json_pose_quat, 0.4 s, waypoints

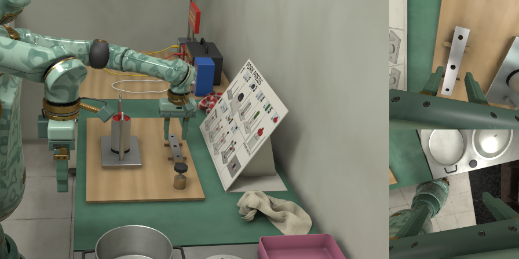R 279 -368 298, 0 0 -100, 0 -100 0, 110. L 596 201 74, -1 0 -100, -100 0 1, 44. Base. Camera 329 -1328 875, 19 88 -45, 98 -17 8
{"right": {"position": [0.279, -0.368, 0.298], "rotation": [0.001, -1.000, -0.001, 0.001], "gripper": 0.110}, "left": {"position": [0.596, 0.201, 0.074], "rotation": [0.005, 0.709, -0.706, -0.003], "gripper": 0.044}, "base": [0.000, 0.000, 0.000]}

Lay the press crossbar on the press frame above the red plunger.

{"left": {"position": [0.598, 0.201, 0.034], "rotation": [0.002, 0.708, -0.706, 0.001]}}
